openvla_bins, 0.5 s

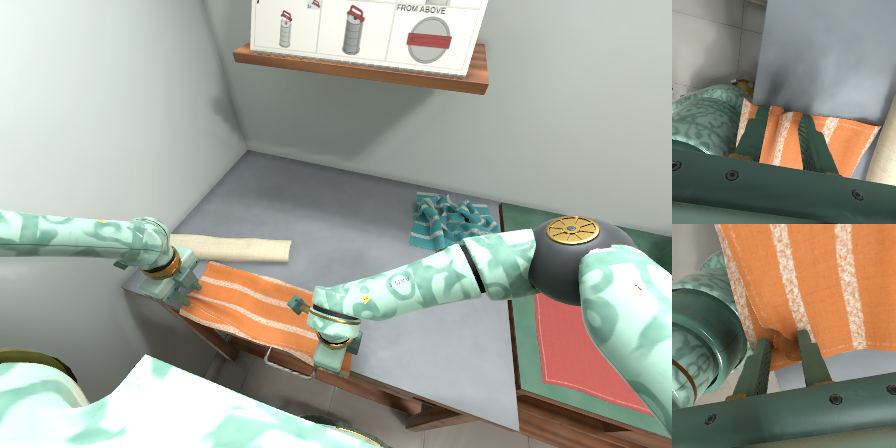R 0 265 551, 0 65 76, 31 -72 62, 29. L -350 167 635, 0 66 76, 31 -72 62, 32. Base. Head 18 50. Camera 1391, 0 -64 -77

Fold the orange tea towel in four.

126 133 124 128 128 128 115 126 132 124 128 128 128 116 128 128 128 128 128
